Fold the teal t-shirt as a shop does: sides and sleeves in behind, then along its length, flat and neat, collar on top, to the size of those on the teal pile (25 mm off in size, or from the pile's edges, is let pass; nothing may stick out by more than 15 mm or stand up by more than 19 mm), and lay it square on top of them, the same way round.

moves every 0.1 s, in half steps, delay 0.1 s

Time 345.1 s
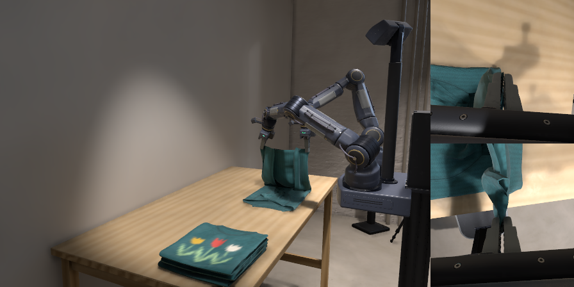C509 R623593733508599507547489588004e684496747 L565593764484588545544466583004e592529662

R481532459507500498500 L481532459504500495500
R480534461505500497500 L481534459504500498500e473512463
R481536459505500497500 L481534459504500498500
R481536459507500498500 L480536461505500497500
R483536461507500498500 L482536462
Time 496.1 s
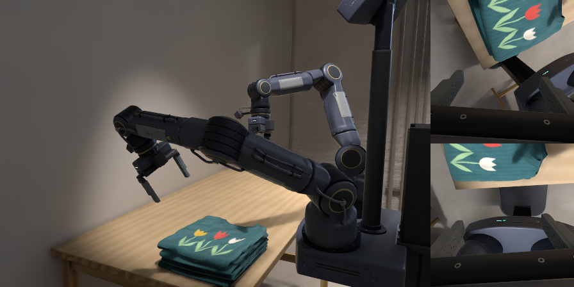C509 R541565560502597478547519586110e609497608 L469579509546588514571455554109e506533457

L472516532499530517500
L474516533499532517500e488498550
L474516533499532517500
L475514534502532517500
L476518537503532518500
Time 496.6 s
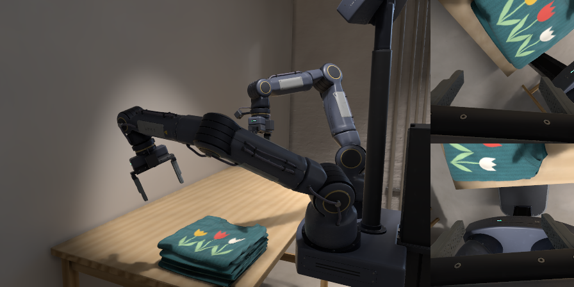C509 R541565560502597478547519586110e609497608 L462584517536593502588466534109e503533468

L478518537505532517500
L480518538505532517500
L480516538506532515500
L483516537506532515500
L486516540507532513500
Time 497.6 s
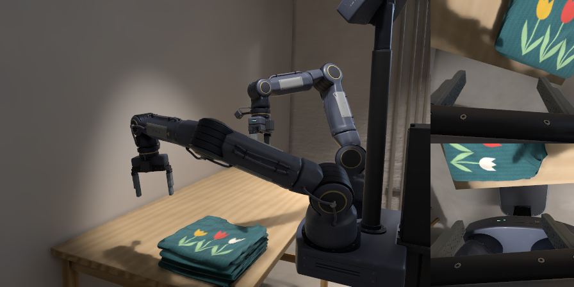C509 R541565560502597477547519586110e609497608 L452593537511599500597490476103e500538481

L497512533509522507500
L496510530508522506497
L497508526506520505500
L500508523506516505500e494514508
L500504513e495514503
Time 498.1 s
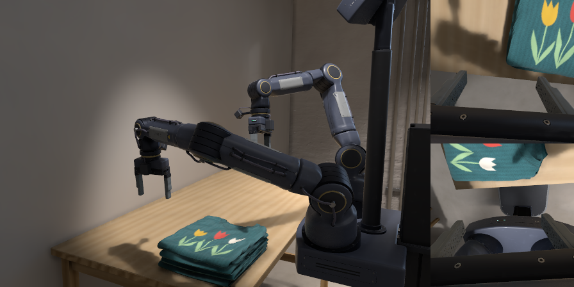C509 R541565560502597477547519586110e609497608 L450597547505600506589499455100e499541483

L500500503502502501500
hold
hold
L508504512500500500494
L514510524500500500487
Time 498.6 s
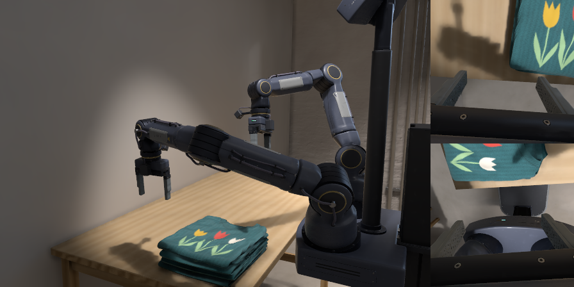C509 R541565560502597477547519586110e609497608 L450597548504600508588500453100e498542483

L518516532
L519518533499500502477
L520518536500500503500
L522520540500500503490
L525524543
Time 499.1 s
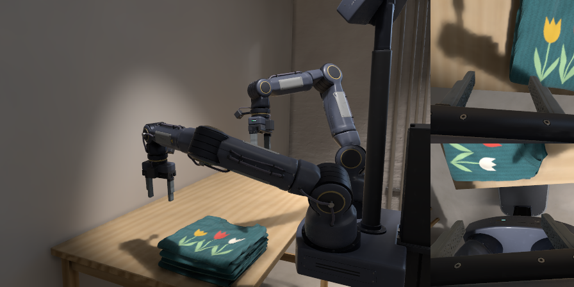C509 R541565560502597477547519586110e609497608 L455603558503600507588501453067e498543489

L527526547499500502489
L525526548
L527530550502500501489
L525532548502500501500e498524534
L528532548499500502488e500526538
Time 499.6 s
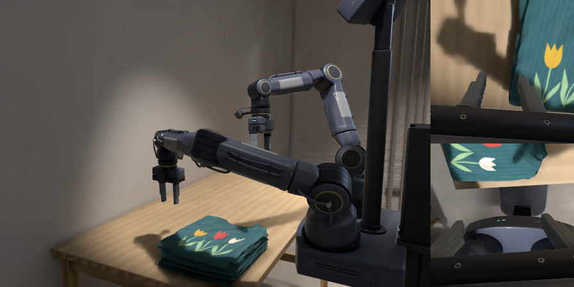C509 R541565560502597477547519586110e609497608 L460610570502600507588501453045e498546496

L528532551
L530532552500500500486
L532532556
L532532556499500502489
L532532556
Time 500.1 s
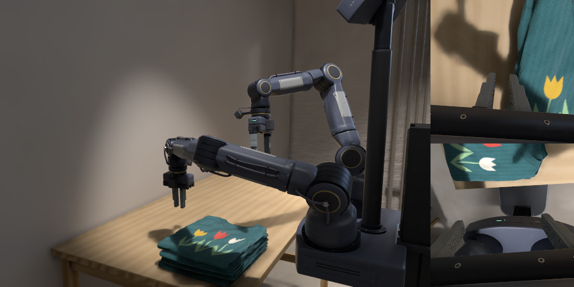C509 R541565560502597477547519586110e609497608 L468619584502600506588501453012e499552508

L528532548499500502494
L524534540
L521536535
L516538525
L513538516e505530517
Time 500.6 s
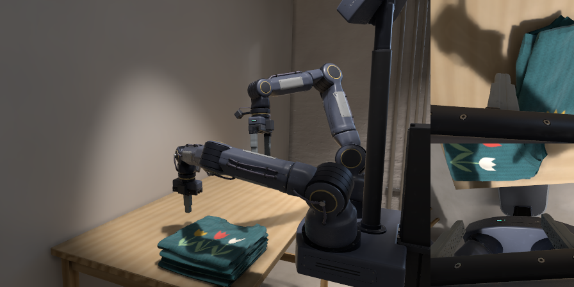C509 R541565560502597477547519586110e609497608 L475630596501600505588501453000e504559521

L511540509e501532511
L508540506
L507540503
L508534499
L511520496
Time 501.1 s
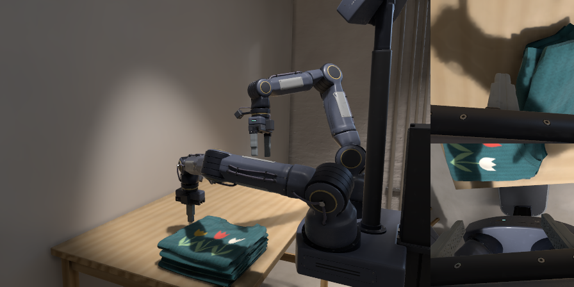C509 R541565560502597477547519586110e609497608 L477641598501600505588501453000e504565523

L512504492
L512498492
L513498493
L513498493
L512498492
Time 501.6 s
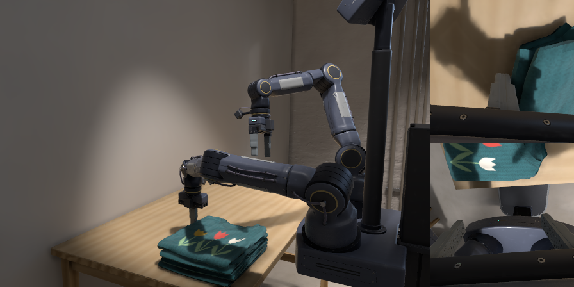C509 R541565560502597477547519586110e609497608 L480641597501600505588502453000e503564521

L511498493
L511498493
L509498495
L508498496
L505498497
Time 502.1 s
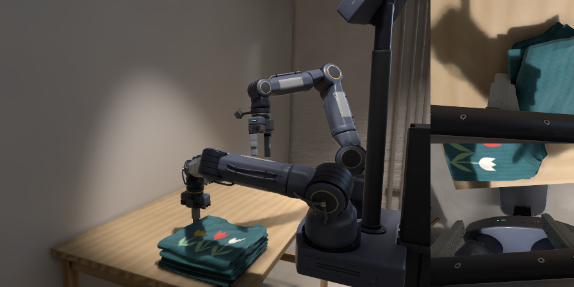C509 R541565560502597477547519586110e609497608 L482641595501600505588502453000e502563519

hold
hold
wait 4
L502498497
hold
hold
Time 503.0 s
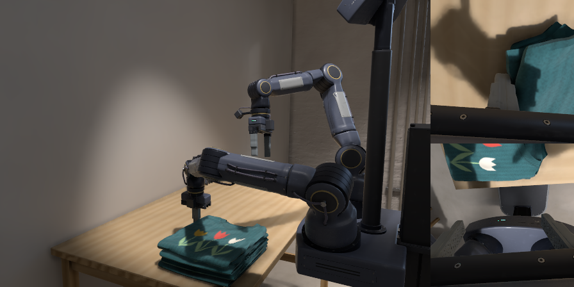C509 R541565560502597477547519586110e609497608 L482641595501600505588501453000e502562519

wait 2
L498500499
L494500501
L491498505
L487498507
L485498509
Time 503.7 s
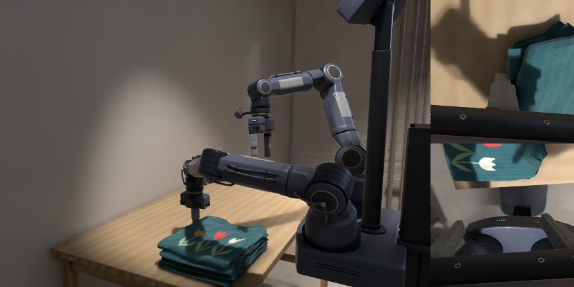C509 R541565560502597477547519586110e609497608 L481641596501600505588501453000e502563520

L484496507
L486484504
L489472501
L490462500
L490456497499500502510
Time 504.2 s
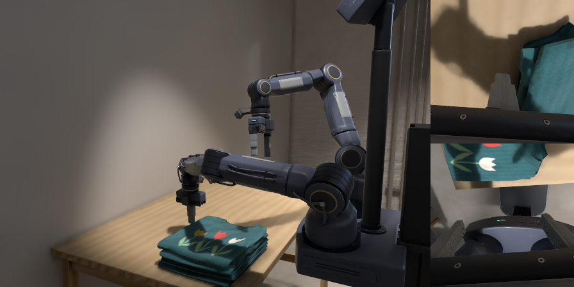C509 R541565560502597477547519586110e609497608 L476638597501600505588501453000e504563523

L489450491499500502508e499486494
L490448484500500500528e496480486
L488448477e495474478
L487446472500500500540e494470475
L487450469500500500536e493476474
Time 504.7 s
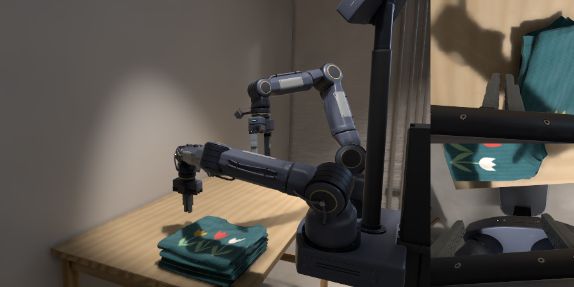C509 R541565560502597477547519586110e609497608 L473626595501600505588502453014e503557520

L483452466500500500538
L485456465
L485460465500500500523
L485464465
L486470463500500500510
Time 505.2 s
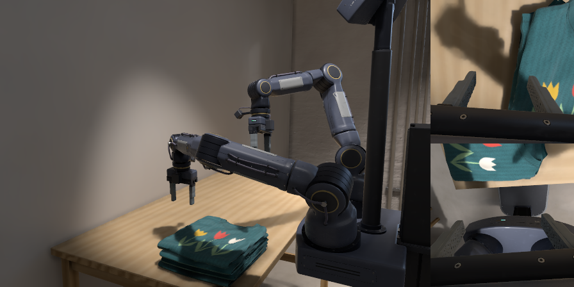C509 R541565560502597477547519586110e609497608 L469614586501600505588502453080e501550512

L488476467
L490480471
L495488483
hold
hold
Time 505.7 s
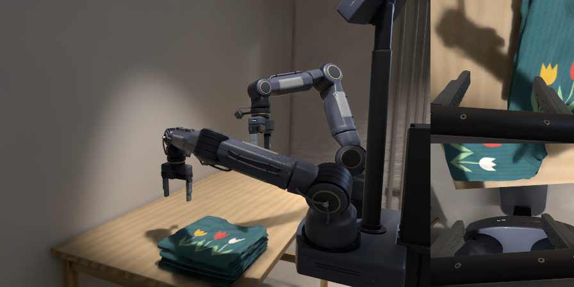C509 R541565560502597477547519586110e609497608 L465609579501600505588502453090e500546505

L507504511500500500489
L512510520500500500474
L516516525
L519518528500500500466
L519520531
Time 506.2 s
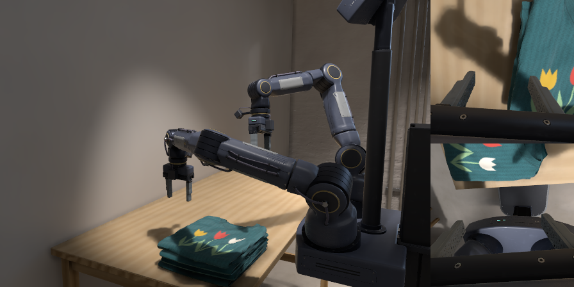C509 R541565560502597477547519586110e609497608 L467611582501600505588502453069e501548509

L521522532500500500479
L521526532
L522528536502500501486e506526531
L522532536
L521532535500500500489
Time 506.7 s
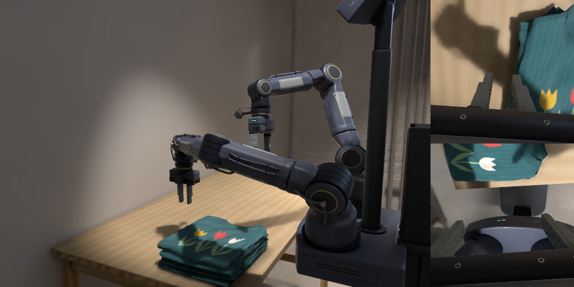C509 R541565560502597477547519586110e609497608 L473618592501600506588502453021e503554518

L522534533
L524536534500500500496
L522536533
L520536529502500501495
L517538521
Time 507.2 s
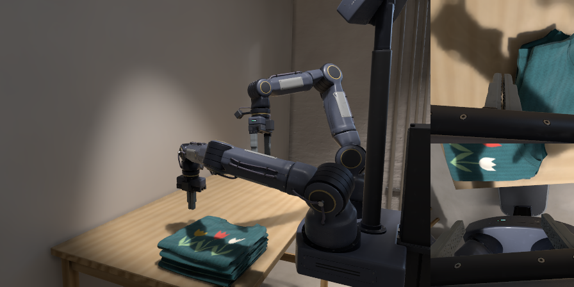C509 R541565560502597477547519586110e609497608 L478628602501600505588501453000e507560527

L513538516
L511536509
L512536504
L508532499
L508528496
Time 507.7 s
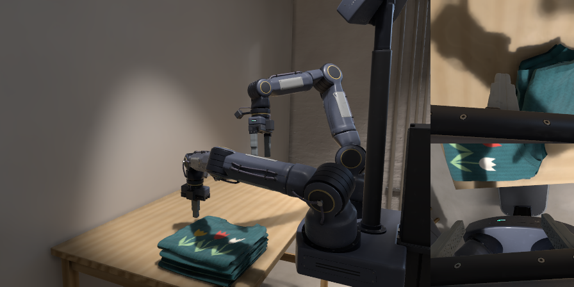C509 R541565560502597477547519586110e609497608 L481638605501600506588502453000e508565529

L509516495
L513504493
L515496491e492498491
L515496491e492502488
L515498491
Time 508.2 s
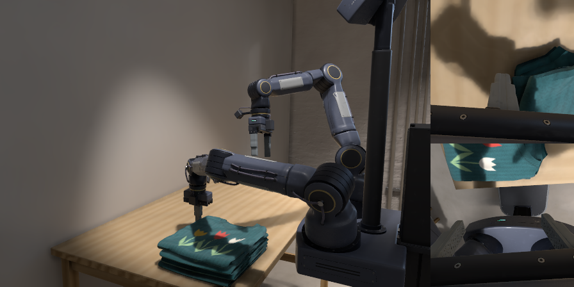C509 R541565560502597477547519586110e609497608 L484641604501600506588502453000e507565528

L515500491
L513498493
L509498495
hold
hold
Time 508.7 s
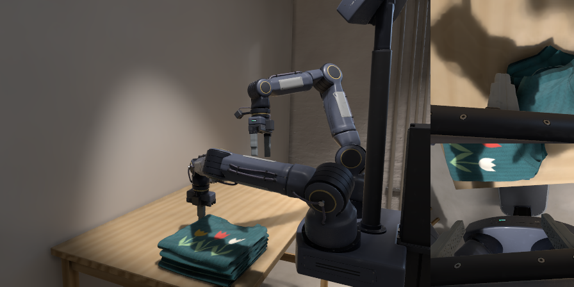C509 R541565560502597477547519586110e609497608 L487641603501600506588502453000e505564525

L498498499
L493498502
L487498507
L481498508
L477498500
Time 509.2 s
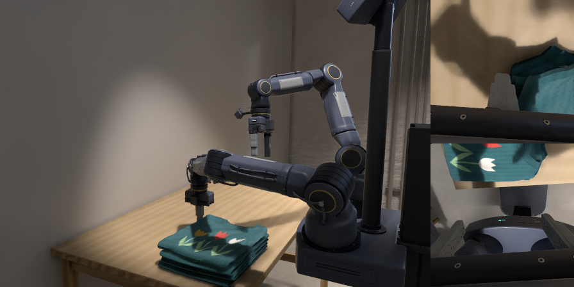C509 R541565560502597477547519586110e609497608 L484641604501600506588502453000e506566527

L474498487
L471498469
L468498454
L466498440
L463498432
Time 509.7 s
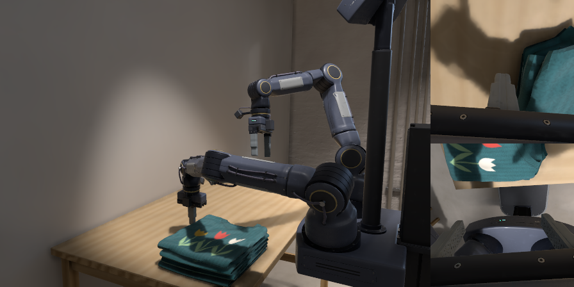C509 R541565560502597477547519586110e609497608 L477641597501600506588502453000e504565523

L463498427e472496442
L466498427e475496442
L470500432e481494444
L475498442e486496450
L485498455
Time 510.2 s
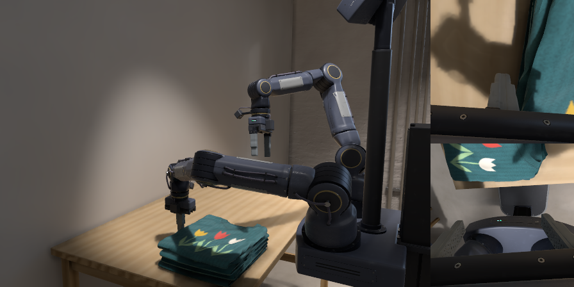C509 R541565560502597477547519586110e609497608 L467641578501600506588502453000e496562504

L495498471
L502498481
L510498490
L513500493
L513500493
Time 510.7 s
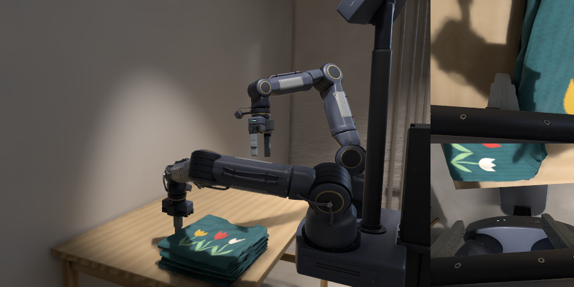C509 R541565560502597477547519586110e609497608 L467641573501600506588502453000e496561500

L512498494
L511496496
L509498495
L507498495
L505498497
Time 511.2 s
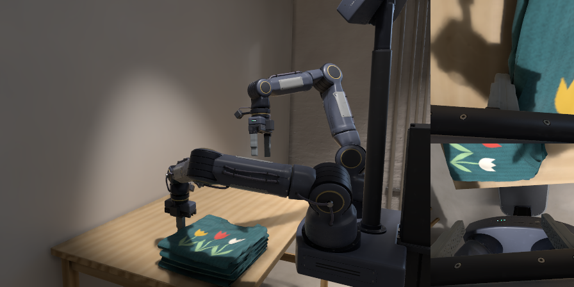C509 R541565560502597477547519586110e609497608 L469641572501600506588502453000e495560498

hold
L499500502
L492500504
L489498507
L487498507
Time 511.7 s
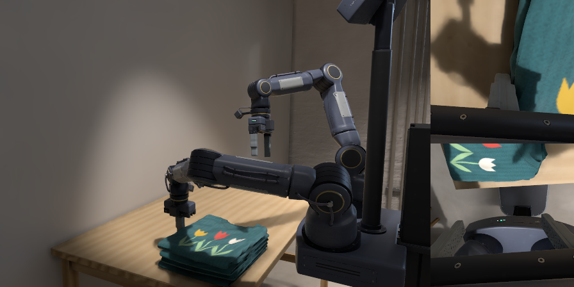C509 R541565560502597477547519586110e609497608 L468641572501600506588502453000e495560499

hold
hold
hold
L486498492
L473498483
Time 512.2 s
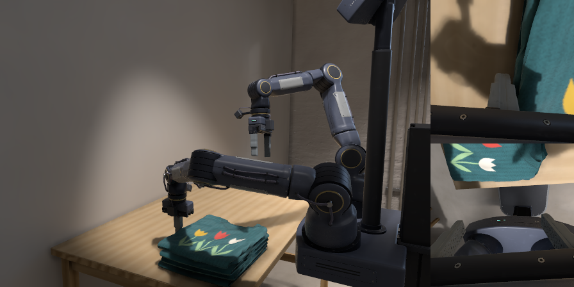C509 R541565560502597477547519586110e609497608 L466641573501600506588502453000e496561500

L469498468
L474498456
L482498455
L492498463e494502472
L503498477e496502479
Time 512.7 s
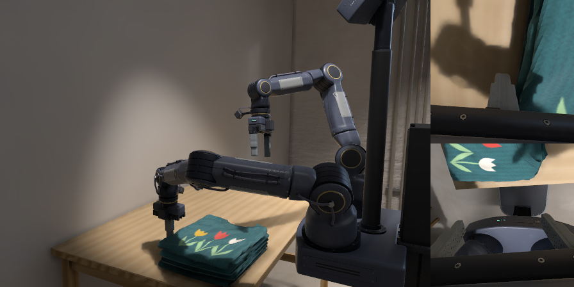C509 R541565560502597477547519586110e609497608 L459641563501600506588502453000e494561493

L512498489e498500486
L513498493
L515498494
L512498494
L509498495
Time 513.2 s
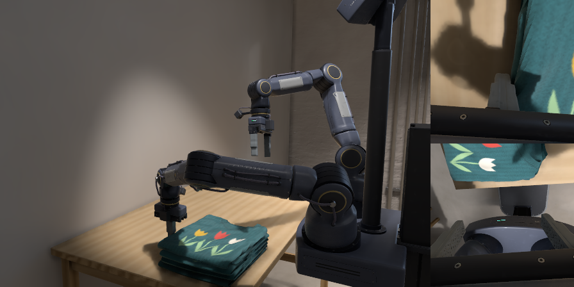C509 R541565560502597477547519586110e609497608 L462641561501600506588502453000e494559490

L508498496
L508498496
hold
hold
L499498502
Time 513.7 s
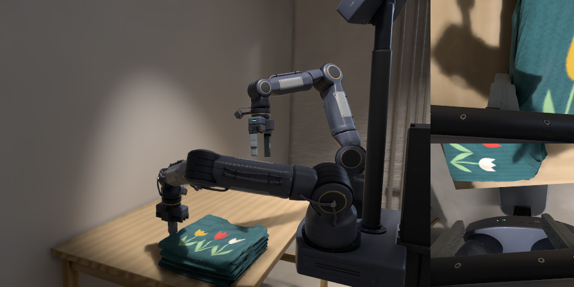C509 R541565560502597477547519586110e609497608 L463641560501600506588502453000e494559489

L495498503
L489500507
L485500506
L478498498
L471496485
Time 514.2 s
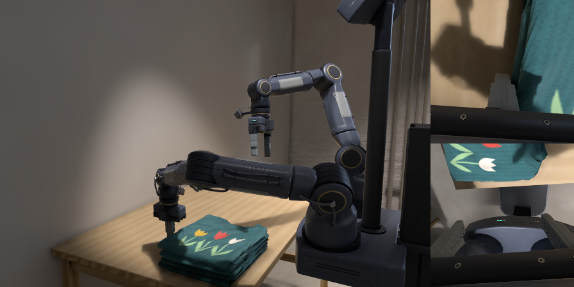C509 R541565560502597477547519586110e609497608 L460641561501600506588502453000e494560491

L469498468
L474498456
L484498456
L493498464
L505498478
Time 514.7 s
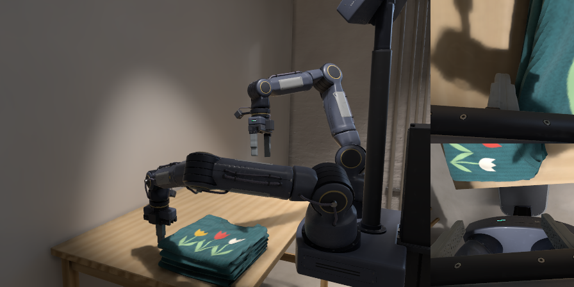C509 R541565560502597477547519586110e609497608 L453641552501600506588502453000e494560486

L510498488
L513498493
L513500493e499502492
L512498494e499504492
L511498496
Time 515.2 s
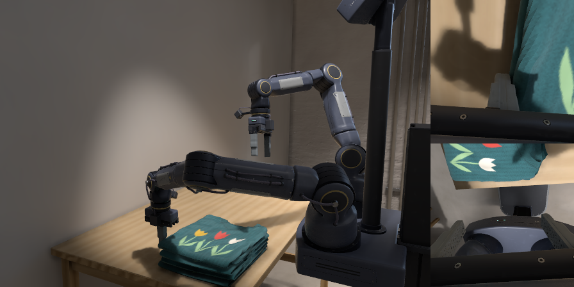C509 R541565560502597477547519586110e609497608 L455641549501600506588502453000e494559482

L508498496
L508498496
hold
L503498500
L496498502
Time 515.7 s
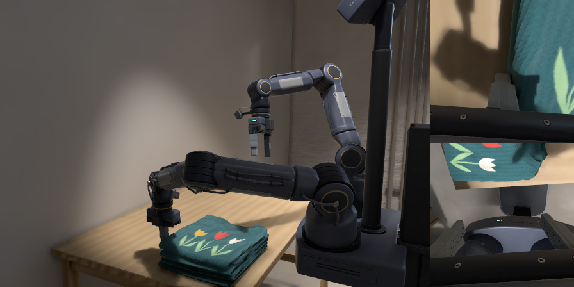C509 R541565560502597477547519586110e609497608 L457641549501600506588502453000e494558481

L493498505
L491498505
L489500507
L493500505
hold
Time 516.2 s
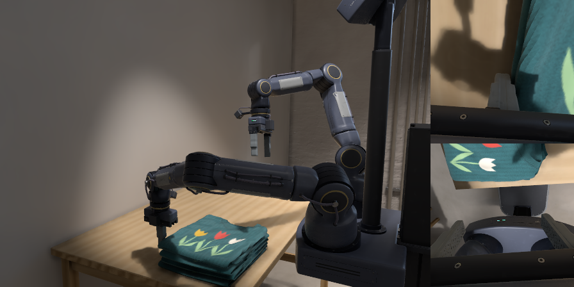C509 R541565560502597477547519586110e609497608 L454641550501600506588502453000e494559483

hold
hold
L493486502
L485474506
L485464506
L490460502500500500514
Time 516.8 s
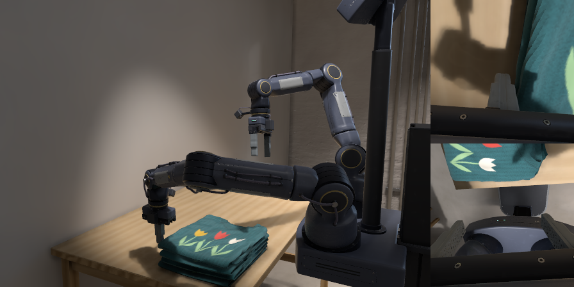C509 R541565560502597477547519586110e609497608 L452639551501600506588502453000e494559484

L492452501
L496448499498500499536
L497442498500500497500
L498440496500500497540e504484501
L498436496501500498538
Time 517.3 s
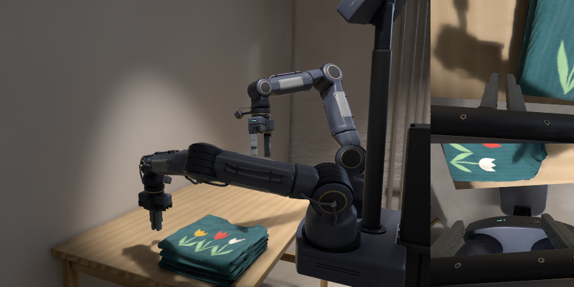C509 R541565560502597477547519586110e609497608 L450625551502600505588501453025e495552485

L501436496501500498540
L502436497501500498500
L501438496501500498527
L500442497503500500500
L501444496503500500515
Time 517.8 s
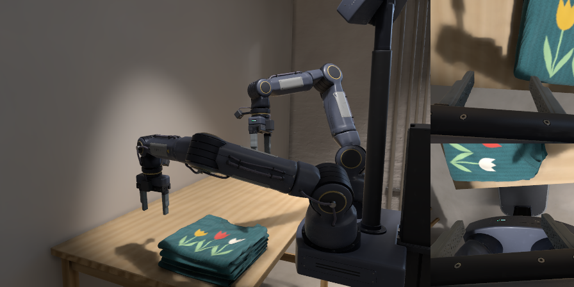C509 R541565560502597477547519586110e609497608 L449609550504600507588500453088e497545485

L502448497501500498500
L502452497501500498509
L504458498501500498500
L504466498
L504480498e499502502
